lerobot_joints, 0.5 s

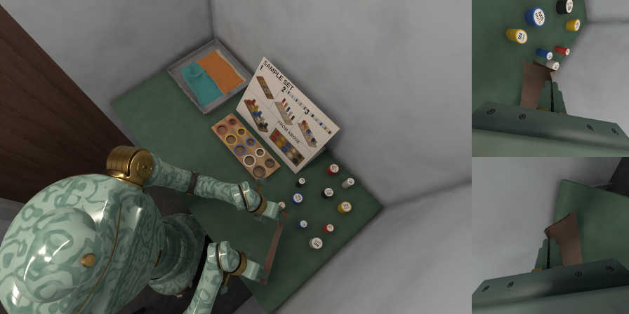R joints 59 -3 -68 96 56 -136 35, 515 44 187, 69 -11 -72, -71 10 -70, 2. L joints 24 10 -4 122 50 -116 132, 535 237 187, 69 -7 -72, 71 -10 69, 2. Torso joints 345. Base. Camera 423 84 1164, -10 33 -94, 97 25 -1
{"right_j1.pos": 58.8, "right_j2.pos": -2.7, "right_j3.pos": -67.6, "right_j4.pos": 95.5, "right_j5.pos": 55.7, "right_j6.pos": -136.1, "right_j7.pos": 34.9, "right_grip.pos": 2, "left_j1.pos": 24.2, "left_j2.pos": 9.5, "left_j3.pos": -3.7, "left_j4.pos": 122.3, "left_j5.pos": 49.8, "left_j6.pos": -116.1, "left_j7.pos": 131.7, "left_grip.pos": 2, "t1.pos": 344.6, "forward.pos": 0.0, "left.pos": 0.0, "turn_left.pos": 0.0}

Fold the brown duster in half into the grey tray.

{"right_j1.pos": 58.7, "right_j2.pos": -3.0, "right_j3.pos": -67.6, "right_j4.pos": 95.4, "right_j5.pos": 55.6, "right_j6.pos": -136.5, "right_j7.pos": 35.1, "right_grip.pos": 0, "left_j1.pos": 24.0, "left_j2.pos": 9.6, "left_j3.pos": -3.5, "left_j4.pos": 122.5, "left_j5.pos": 49.9, "left_j6.pos": -116.0, "left_j7.pos": 131.6, "left_grip.pos": 0, "t1.pos": 344.6, "forward.pos": -0.3, "left.pos": 36.9, "turn_left.pos": 7.5}
